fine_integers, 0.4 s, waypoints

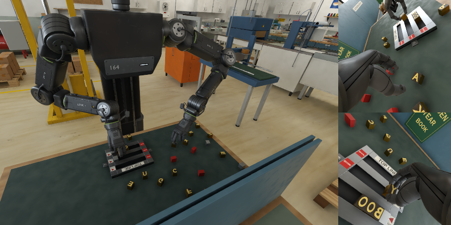R 202 -96 920, -12 1 -99, 99 2 -12, 19, tips 12 23 104, 20 55 105, 5 55 105, -9 35 48, -18 34 43. L 252 175 928, 0 0 -100, -33 94 0, 38, tips 13 -14 105, 20 -65 106, 5 -64 105, -8 -34 55, -18 -33 50. Base. Camera 751 -171 1474, -73 42 -54, 46 88 5
20187,-9570,91998,-21392,-21718,1253,1931,1247,2290,10407,1998,5466,10525,525,5497,10521,-873,3487,4760,-1804,3419,4335,25227,17477,92843,5290,-30932,53,3756,1300,-1419,10464,1965,-6467,10563,480,-6402,10550,-819,-3410,5528,-1803,-3300,5026,0,0,0

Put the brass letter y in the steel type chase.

20275,-10137,91807,-21614,-21567,1305,474,1358,3741,10026,1894,4693,10314,448,4784,10200,-890,3501,4730,-1767,3422,4335,25234,17519,92835,5290,-30932,64,3745,1300,-1395,10467,2029,-6542,10532,478,-6408,10546,-820,-3410,5532,-1809,-3304,4972,-4,-2,-1
